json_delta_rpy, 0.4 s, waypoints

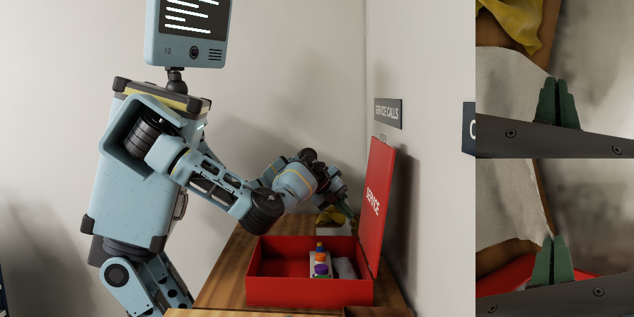R 608 -13 896, 65 -4 -76, 74 -16 65, 2. L 649 217 892, 63 -11 -77, 75 -14 64, 2. Base. Camera 285 -1179 1285, -2 99 -16, 100 1 -6

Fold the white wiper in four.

{"right": {"position": {"x": -1.0, "y": 0.3, "z": -1.0}, "rotation": {"roll": 0.0, "pitch": -0.4, "yaw": 0.0}, "grip": 0.00}, "left": {"position": {"x": -1.0, "y": 0.4, "z": -0.9}, "grip": 0.03}, "base": {"forward": 0.0, "left": -0.1, "turn_left": 0.0}}
